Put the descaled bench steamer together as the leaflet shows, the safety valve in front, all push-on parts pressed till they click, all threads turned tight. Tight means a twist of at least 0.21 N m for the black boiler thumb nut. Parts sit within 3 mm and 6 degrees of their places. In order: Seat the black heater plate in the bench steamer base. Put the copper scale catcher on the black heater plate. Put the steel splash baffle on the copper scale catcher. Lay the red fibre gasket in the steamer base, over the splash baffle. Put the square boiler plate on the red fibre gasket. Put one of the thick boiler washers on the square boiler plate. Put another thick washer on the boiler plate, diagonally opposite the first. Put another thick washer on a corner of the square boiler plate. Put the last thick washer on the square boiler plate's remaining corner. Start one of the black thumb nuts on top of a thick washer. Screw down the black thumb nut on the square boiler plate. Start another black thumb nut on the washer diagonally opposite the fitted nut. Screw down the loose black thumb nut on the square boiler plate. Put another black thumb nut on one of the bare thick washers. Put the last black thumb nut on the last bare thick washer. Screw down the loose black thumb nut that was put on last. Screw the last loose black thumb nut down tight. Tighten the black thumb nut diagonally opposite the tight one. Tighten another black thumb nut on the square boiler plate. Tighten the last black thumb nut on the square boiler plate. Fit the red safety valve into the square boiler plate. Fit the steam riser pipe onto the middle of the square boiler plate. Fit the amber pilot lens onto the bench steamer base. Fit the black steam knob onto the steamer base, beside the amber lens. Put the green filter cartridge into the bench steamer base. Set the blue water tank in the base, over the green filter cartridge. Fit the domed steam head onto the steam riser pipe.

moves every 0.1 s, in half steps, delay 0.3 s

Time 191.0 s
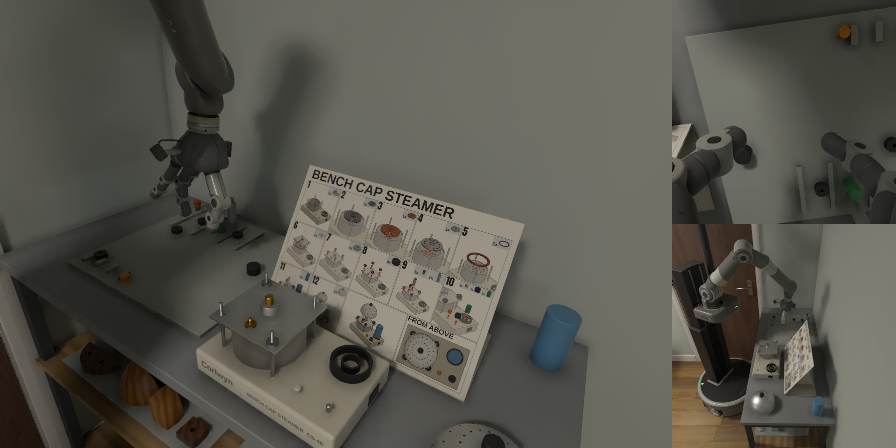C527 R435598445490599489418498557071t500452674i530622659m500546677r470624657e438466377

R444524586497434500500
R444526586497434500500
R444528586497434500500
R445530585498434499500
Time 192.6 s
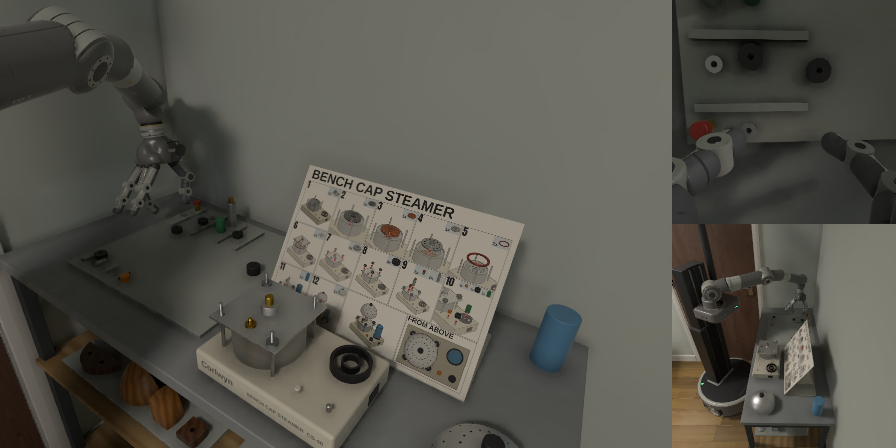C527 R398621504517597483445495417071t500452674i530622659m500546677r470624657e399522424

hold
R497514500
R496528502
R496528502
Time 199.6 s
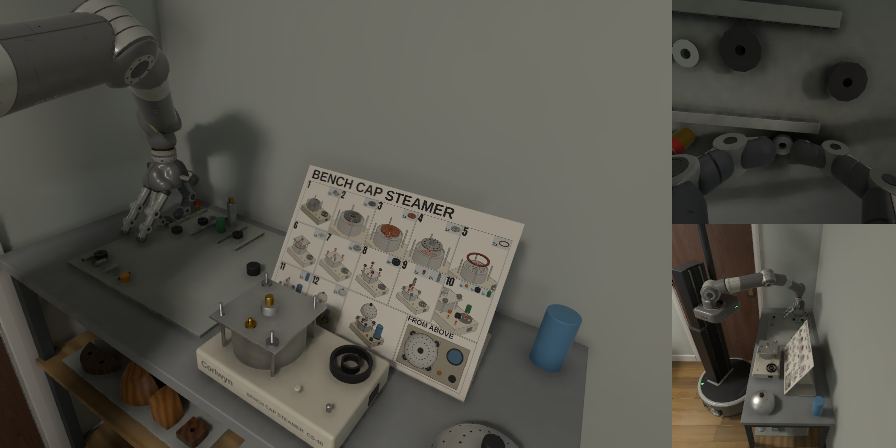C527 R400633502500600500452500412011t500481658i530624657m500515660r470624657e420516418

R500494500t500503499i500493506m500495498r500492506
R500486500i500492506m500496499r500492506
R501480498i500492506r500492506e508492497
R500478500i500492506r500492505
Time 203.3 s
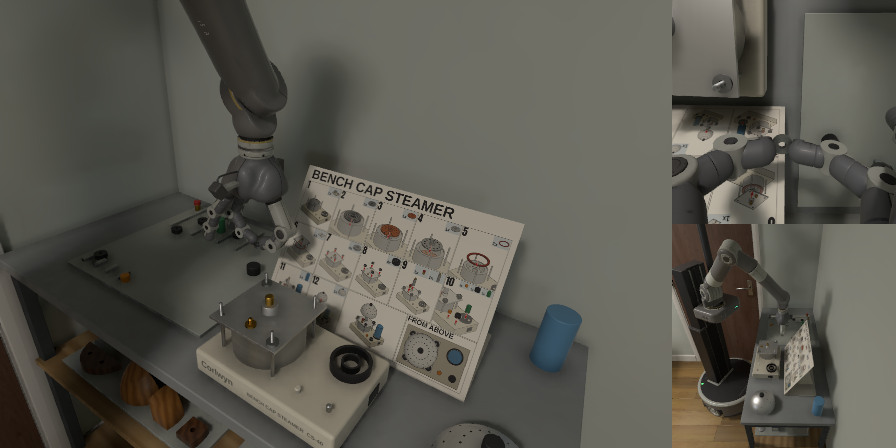C527 R477597411500600500424500565010t500481658i530600673m500514660r470600673e446458347

R560496430500540500500e512502465
R551502441500532500500e514506472
R542508452497526500500e512508484
R525518471497516500500
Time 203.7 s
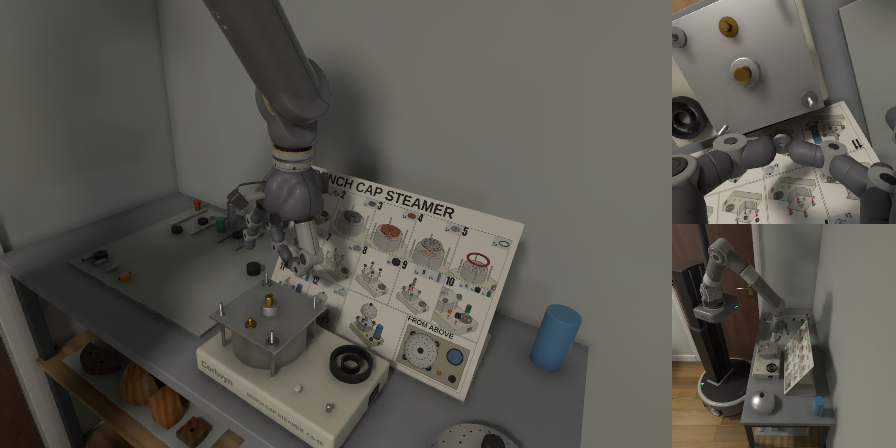C527 R491595394500600500448500585010t500481658i530600673m500514660r470600673e446456340

R510522488498506499500
R504516495
Rt500503499m500494497
hold
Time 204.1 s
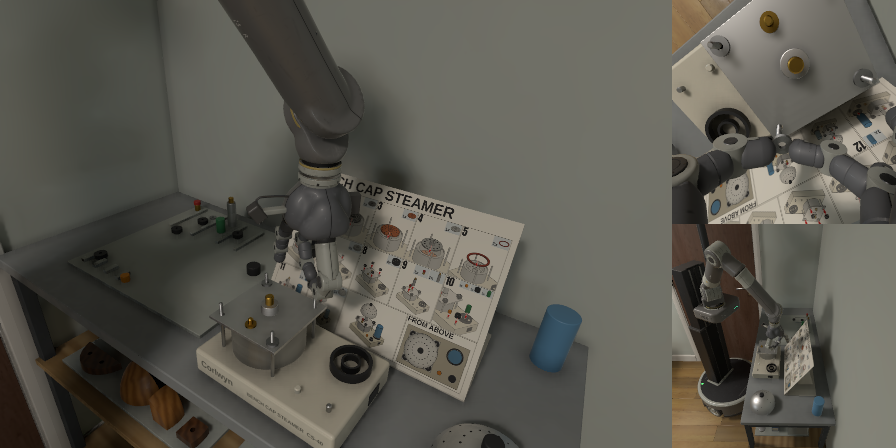C527 R500598384499600500466500594010t500481658i530600673m500514660r470600673e450459336

hold
hold
R500502503
R500504503
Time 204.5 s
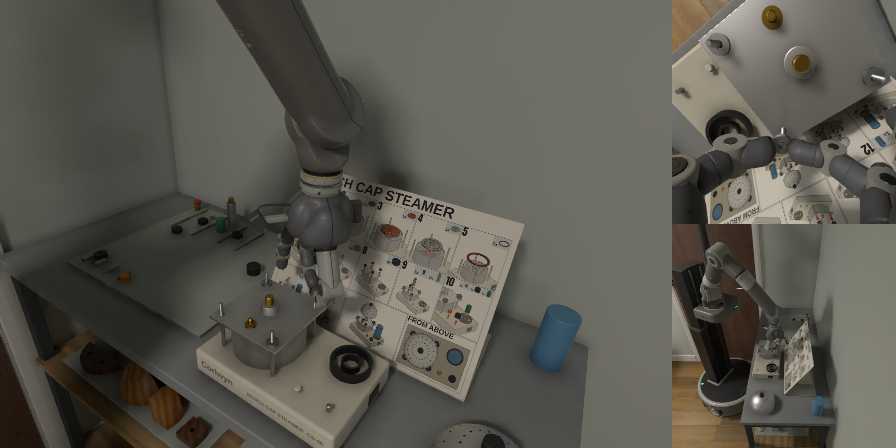C527 R500599383500600499466501594010t500481658i530600673m500514660r470600673e450459336

R500504500
R500508500
R500514500502502501500
R500516500
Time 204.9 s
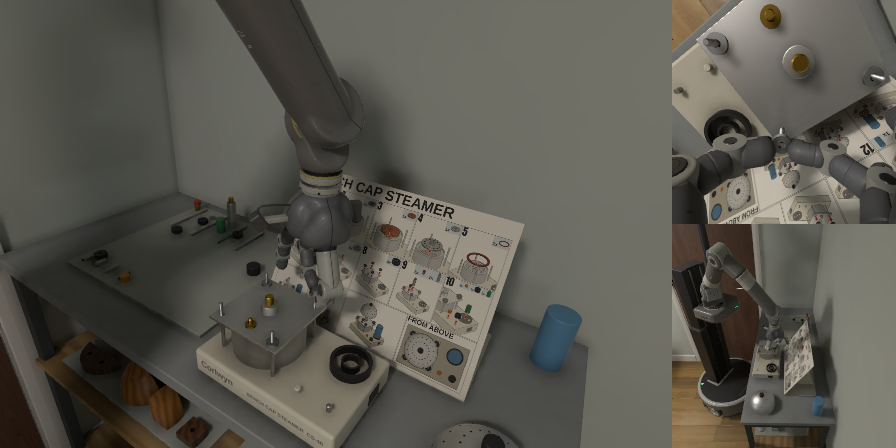C527 R500600384500600499466501594010t500481658i530600673m500514660r470600673e451460337

R501516498
R498516499
R500514500
R500512500
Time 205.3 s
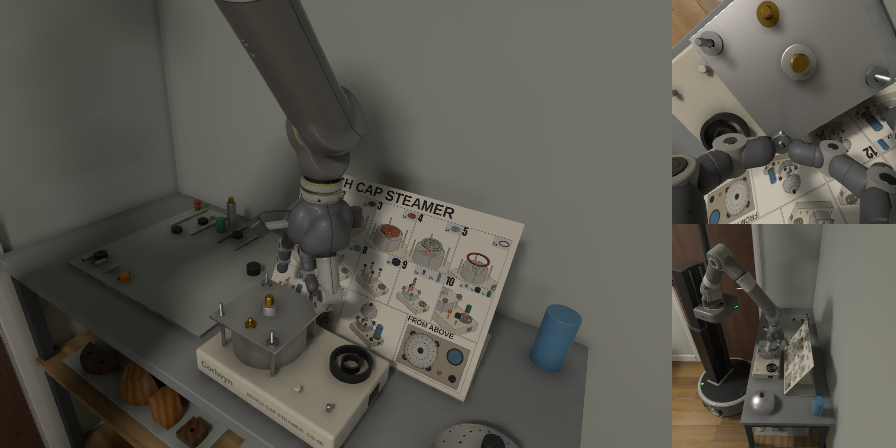C527 R500603384499600500467500594010t500480658i530600673m500514660r470600673e453462337

R500508500
hold
hold
hold
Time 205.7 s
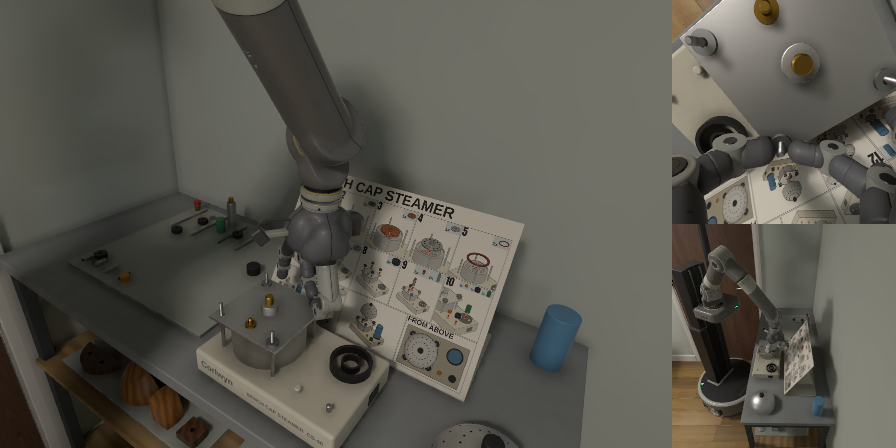C527 R500606384499600500467500594010t500480658i530600673m500514660r470600673e454463338

Rt500502499m500497499
Rt500501500m500499500
Rt500498500m500502500
Rt500497500m500503500
Rt500495500i500503498m500507500r500503498
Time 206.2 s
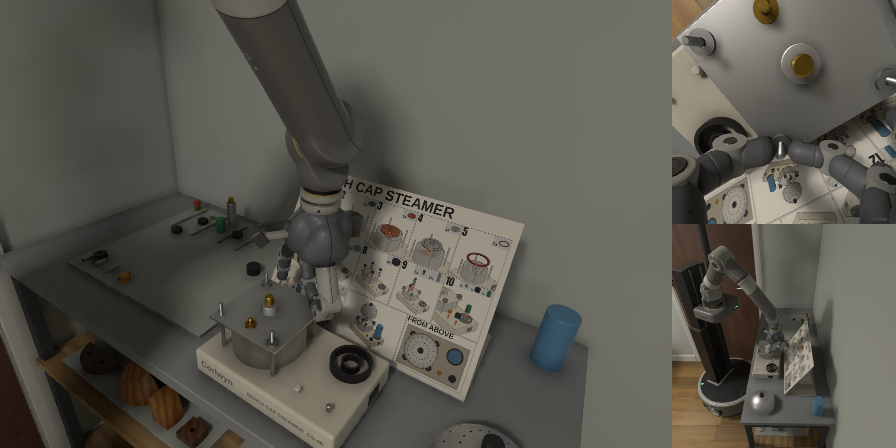C527 R500606384499600500467500594010t500480658i530600673m500514660r470600673e454463338

Rt500488500i500513493m500514500r500513493
Rt500483503i500515491m500520504r500518489
Rt500482511i500514491m500524516r500517489
Rt500483515i500512491r500511491
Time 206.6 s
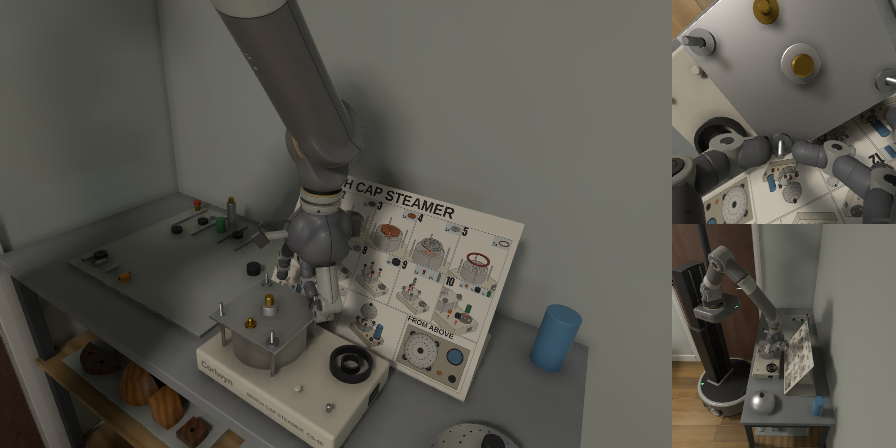C527 R500606384499600500467500594023t500475659i530605671m500521660r470605671e454463338

Ri500509493m500516514r500506494
Ri500506495m500519510r500504497
Rm500522509
Rm500525508
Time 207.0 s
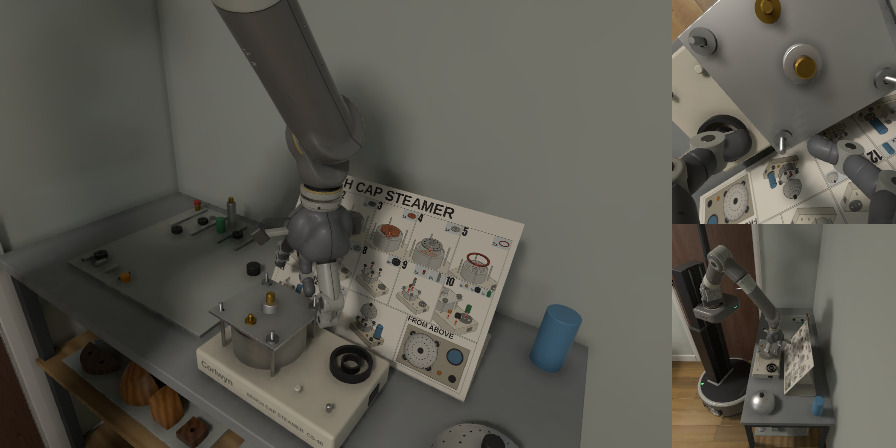C527 R501604384499600501467499594054t500454672i530622660m500532671r470622659e453462337

Rm500528507
Rm500531506
Rm500533506
Rm500534505
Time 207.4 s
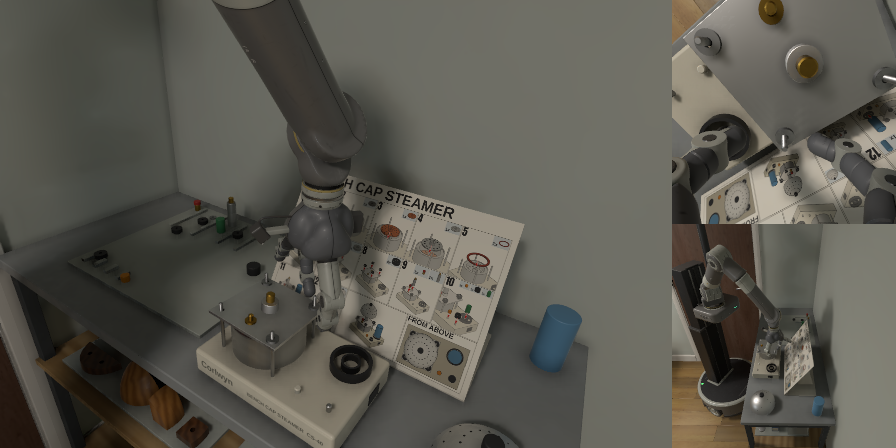C527 R501603383499600502467498594058t500452675i530624657m500533674r470624657e453462336

Rm500499498
Rm500485497
Rm500484497
Rm500491498
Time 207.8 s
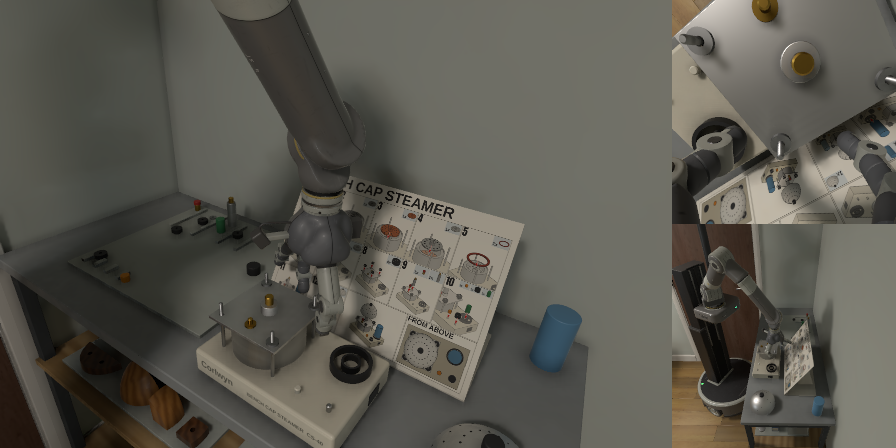C527 R500606384499600500467499594086t500453674i530624657m500562680r470624657e454463337

Rt500499500
Rm500498500
hold
hold
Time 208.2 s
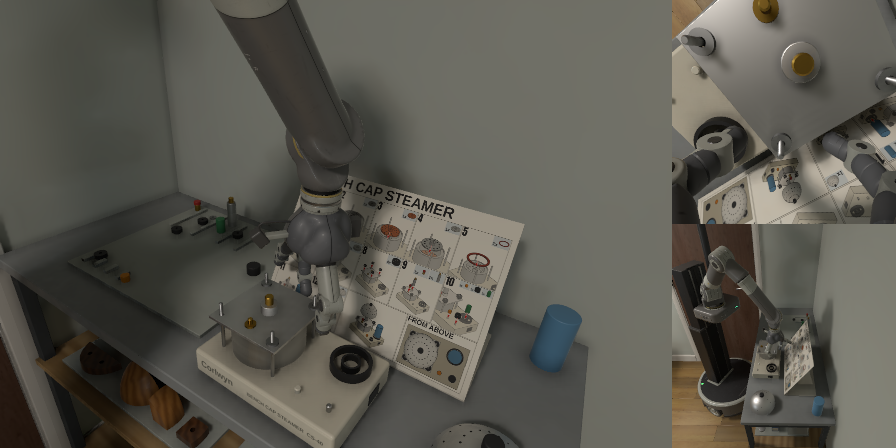C527 R500606384499600500467500594071t500453674i530624657m500547676r470624657e454463338

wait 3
R500490500
R500476500
R496462505500498500500
R490452512500494500500
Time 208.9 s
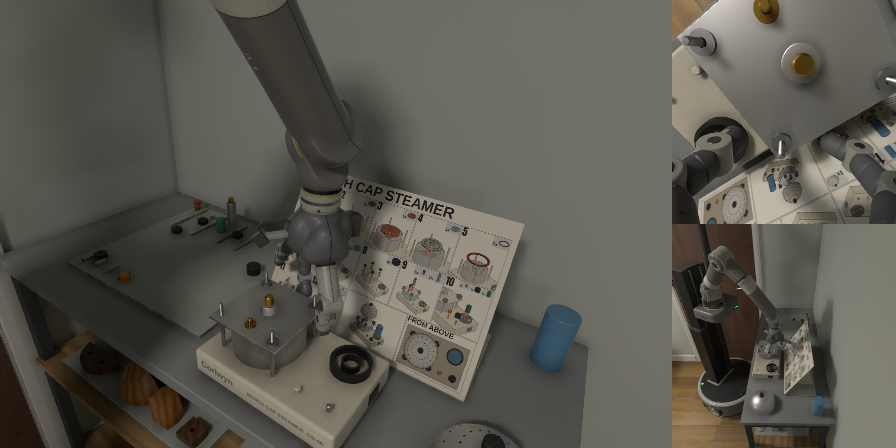C527 R500606384499600500467500594070t500452674i530624657m500546677r470624657e454463338

R479448530500486500500
R467452548502478501500
R455460567502470501500
R448466579502464501500
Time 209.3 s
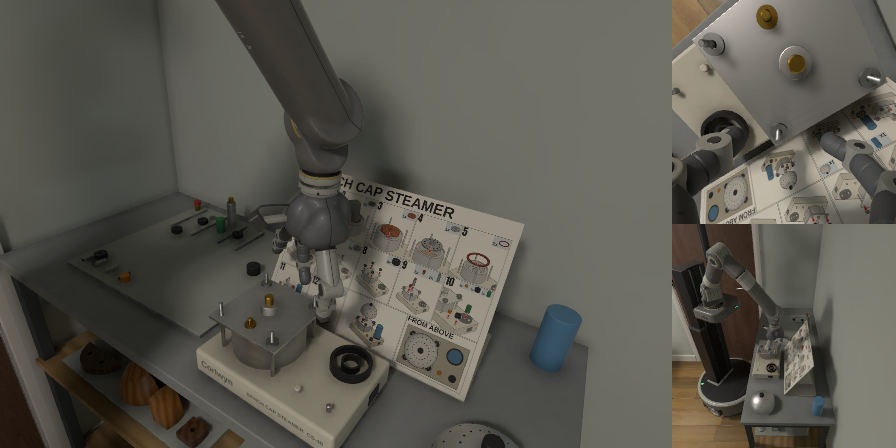C527 R499597386500600500464500593070t500452674i530624657m500546677r470624657e448457337

R440472588502460501500
R436478592503458503500
R436484595503458503500
R435488597503456503500
